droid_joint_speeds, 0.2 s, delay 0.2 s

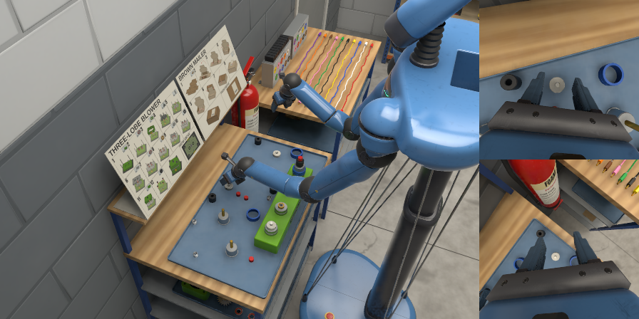R joints 10 15 104 -13 -97 -152, 570 -350 227, 31 -28 -91, -67 -75 0, 55. L joints -17 24 57 8 -47 167, 662 19 65, 51 -25 -82, -44 -90 0, 55. Torso joints 809. Base. Camera 41 1214 1557, 30 -63 -71, -91 -41 -2

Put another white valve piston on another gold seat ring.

[0.00, 0.00, 0.00, 0.00, 0.00, 0.00, 0.41, 0.00, 0.03, -0.13, 0.01, 0.10, -0.02, 0.42, 0.000, 0.000, 0.000, 0.00]
